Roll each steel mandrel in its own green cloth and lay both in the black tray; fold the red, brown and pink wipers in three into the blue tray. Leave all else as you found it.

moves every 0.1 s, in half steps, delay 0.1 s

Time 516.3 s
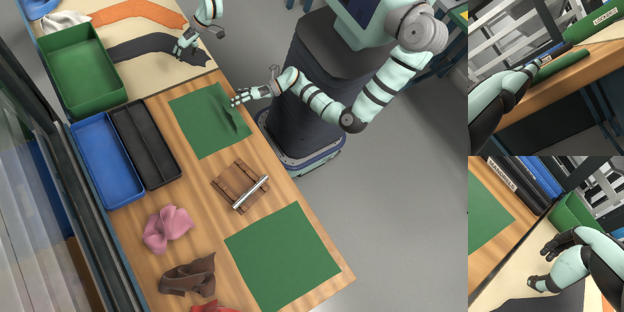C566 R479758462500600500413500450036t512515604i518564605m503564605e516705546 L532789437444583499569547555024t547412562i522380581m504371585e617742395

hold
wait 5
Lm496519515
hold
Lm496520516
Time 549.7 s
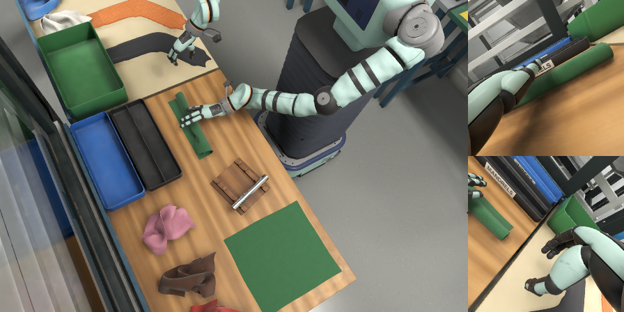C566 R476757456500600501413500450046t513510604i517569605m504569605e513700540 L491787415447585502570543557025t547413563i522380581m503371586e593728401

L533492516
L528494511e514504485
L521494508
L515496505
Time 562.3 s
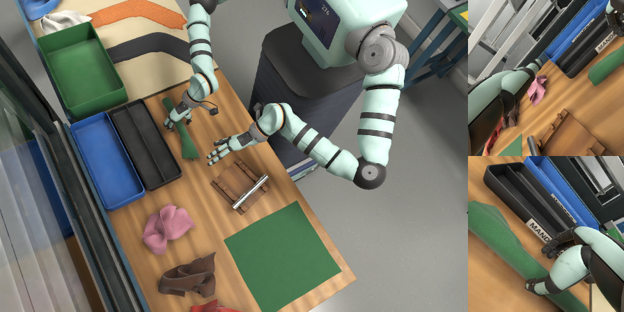C566 R476775400500600500411500454046t513511604i517569605m504570605e493716485 L519755366482598491585520549024t547413563i522379581m504374589e607712338

R504510502t500501500i500499500m500499500
R502508503t500506500i500496500m500497500
R501506502t500498500i500499500
R501504502i500499500
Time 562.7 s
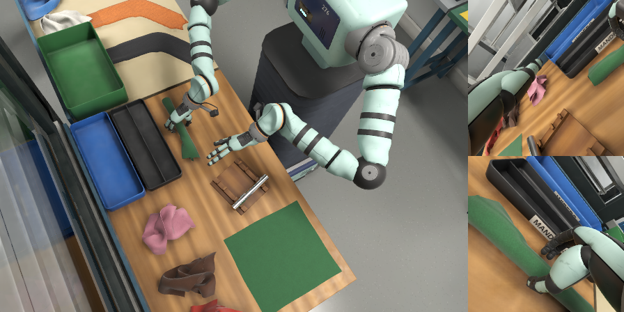C566 R476778400500600500411500454040t513514604i517566605m504567605e493717485 L519755366482598491585520549024t547413563i522379581m504374589e607712338

Lm500501500
hold
Lm500497496
hold
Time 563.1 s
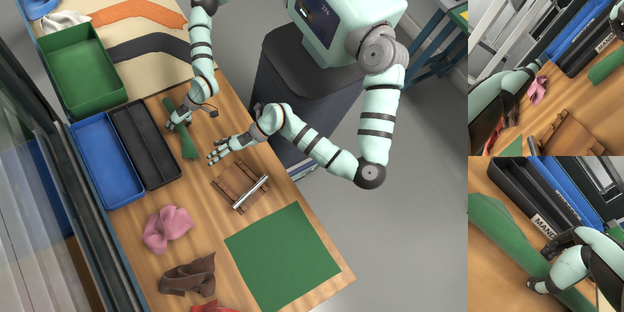C566 R476779400500600500411500454040t513513604i517565605m504565605e494718484 L519755366482598491585520549023t547413563i522379581m504376591e607712338

Rt500503500i500497500m500497500
Rt500505500i500495500m500495500
hold
Rt500504500i500495500m500495500
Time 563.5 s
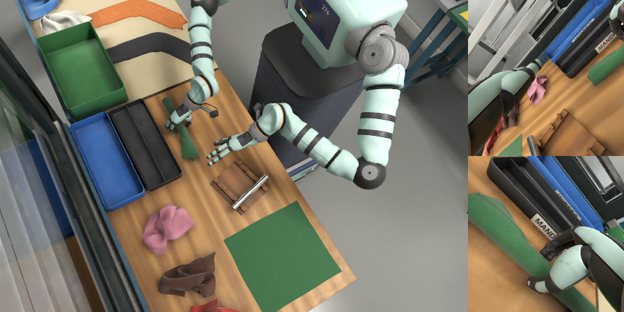C566 R476779400500600500411500454035t513515604i517563605m504563605e494718484 L519755366482598491585520549024t547413563i522379581m504374589e608712338

Rt500503500i500495500m500495500
Rt500503500i500495500m500495500
Rt500504500i500495500m500495500
Ri500495500m500495500
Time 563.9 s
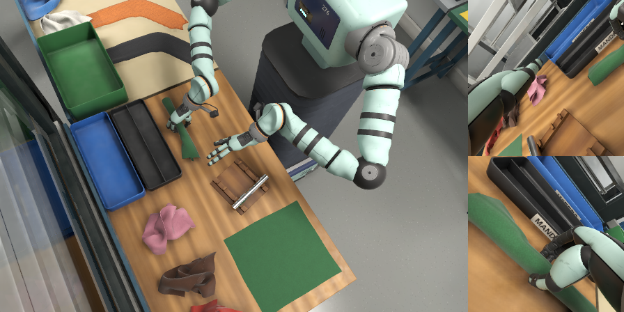C566 R476779400500600500411500454025t513519604i517557605m504557605e494718484 L519755366482598491585520549024t547413563i522379581m504374589e608712338

Rt500504500i500495500m500495500
Rt500505500i500494500m500494500
Rt500506500i500493500m500493500
Rt500502500i500492499m500498499
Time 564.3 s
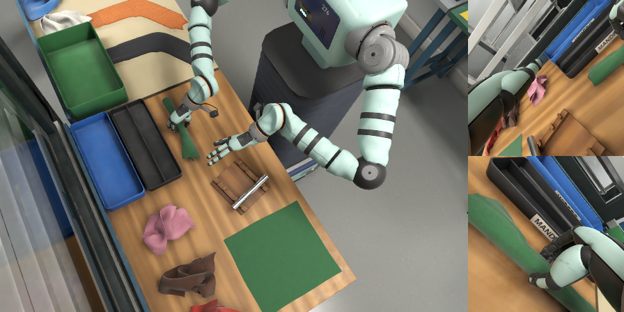C566 R476779400500600500411500454023t513519605i517554606m504554606e494717484 L519755366482598491585520549024t547413563i522379581m504374589e608712338

Rt501516496i500488496m500493497
Rt503530490i499480492m500488495
Rt504539483i498475487m500485493
Ri498475488
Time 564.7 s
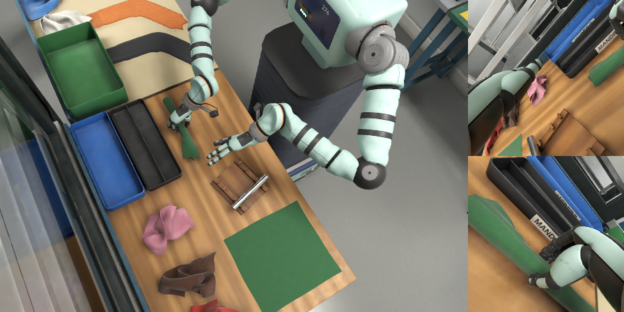C566 R476778400500600500411500454021t513518605i518552606m504553606e494717484 L519755366482598491585520549024t547413563i522379581m504374589e608712338

hold
hold
Rt505539483i498475488
hold
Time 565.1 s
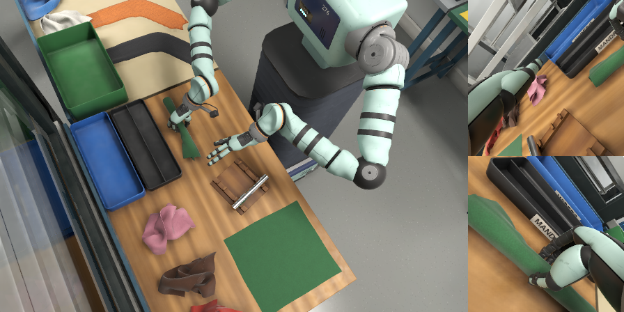C566 R476779400500600500411500454021t512518605i519551606m503552606e494717484 L519755366482598491585520549024t547413563i522379581m504374589e607712338

Lm500501500
hold
Ri499474488 Lm500497496
hold
